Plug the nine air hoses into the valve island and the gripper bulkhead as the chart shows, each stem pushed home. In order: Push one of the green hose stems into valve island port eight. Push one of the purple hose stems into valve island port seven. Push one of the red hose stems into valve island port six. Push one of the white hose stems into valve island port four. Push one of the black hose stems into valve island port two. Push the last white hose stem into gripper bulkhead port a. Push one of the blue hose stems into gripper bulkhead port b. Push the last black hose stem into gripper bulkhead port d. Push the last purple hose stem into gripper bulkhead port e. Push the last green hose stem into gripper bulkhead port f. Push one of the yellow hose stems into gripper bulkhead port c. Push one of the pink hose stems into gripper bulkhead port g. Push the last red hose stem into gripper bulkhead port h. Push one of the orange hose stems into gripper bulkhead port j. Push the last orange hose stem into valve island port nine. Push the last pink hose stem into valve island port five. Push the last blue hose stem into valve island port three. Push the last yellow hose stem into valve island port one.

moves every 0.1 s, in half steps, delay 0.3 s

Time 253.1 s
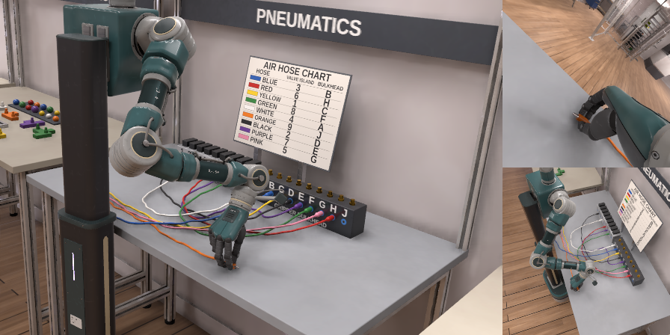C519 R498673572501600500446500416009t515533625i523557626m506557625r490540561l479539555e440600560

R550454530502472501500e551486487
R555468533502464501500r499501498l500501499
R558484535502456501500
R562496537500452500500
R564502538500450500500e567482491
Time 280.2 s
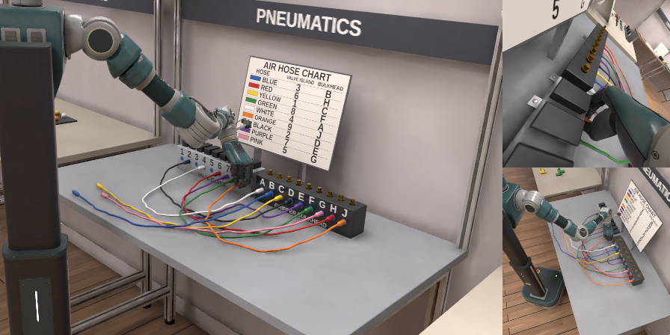C519 R499666693495600503568506427006t510537623i524557625m506557626r490540559l479540553e468602631

R504494514
R506496506504490497500t511537480m499476487r500501499
R506498497504484497500
R502500492503488499500
R498500492
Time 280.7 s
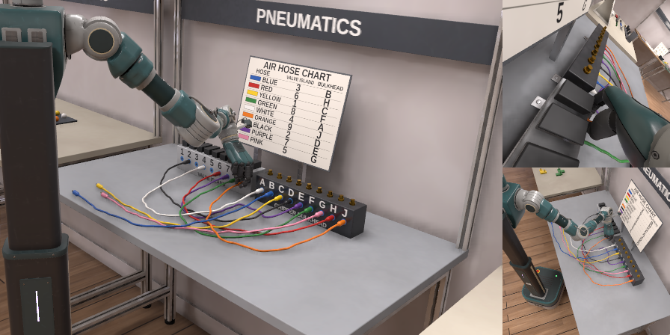C519 R500665695495600503567505426006t509537623i521559626m506559627r490541557l478541551e468602633

R497500494
hold
hold
R499500497t508534483i498480491m499481489
R501500498t505515494i501495497m500496495r500499502l500500502
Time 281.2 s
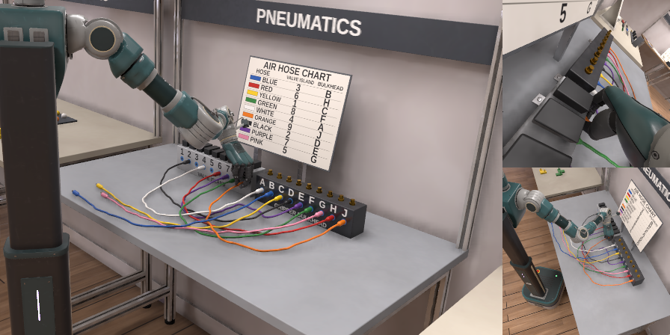C519 R500666694495600504573506432006t511536624i521558626m506557626r490542556l478541551e470602628

Rt504490500i503512500m501514499r500498507l501497505
R498496492t504481501i503516500m501515499r500499505l500498504
R494482490t504479501i502518500m501519501
R487468486t501486500i501510499m500510500r500500502l500500502e516488484
R477456476501496498500t500496500i501504500e519486470
R465450464500490500500t500501500r500500502
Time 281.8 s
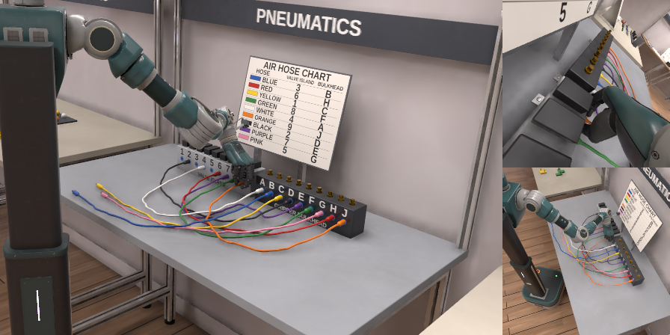C519 R500666694495600504573506432024t514528624i522567626m506567625r490540562l478539555e470602628

R448452453500482500500r500500502l501500502
R433456447498474499500i500499500r500500502
R413470454498466499500m500499500r500500502
R398486469498458499500l500500501e505494462
R384500481498454499500e503498483
